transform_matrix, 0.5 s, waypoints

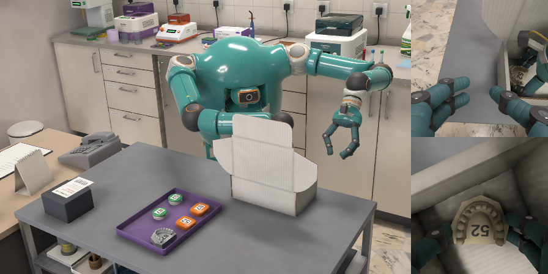R 605 21 24, 18 4 -98, 40 -92 3, 62, tips 0 -40 145, 12 39 146, -12 39 146. L 626 168 164, 48 -47 -74, -69 -72 0, 24, tips 0 21 146, 12 -20 147, -12 -20 147. Base. Camera 1892 -422 853, -90 13 -41, 17 98 -7
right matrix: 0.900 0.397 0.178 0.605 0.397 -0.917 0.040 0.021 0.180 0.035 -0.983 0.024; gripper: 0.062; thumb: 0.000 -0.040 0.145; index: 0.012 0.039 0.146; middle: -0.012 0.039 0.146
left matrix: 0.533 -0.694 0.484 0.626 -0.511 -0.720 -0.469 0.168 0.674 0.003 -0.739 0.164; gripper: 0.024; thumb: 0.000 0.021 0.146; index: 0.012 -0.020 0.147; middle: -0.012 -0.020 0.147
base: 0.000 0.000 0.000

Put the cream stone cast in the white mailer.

right matrix: 0.900 0.396 0.180 0.605 0.396 -0.918 0.040 0.020 0.181 0.035 -0.983 0.021; gripper: 0.073; thumb: 0.000 -0.046 0.145; index: 0.012 0.045 0.146; middle: -0.012 0.044 0.146
left index: 0.012 -0.019 0.147
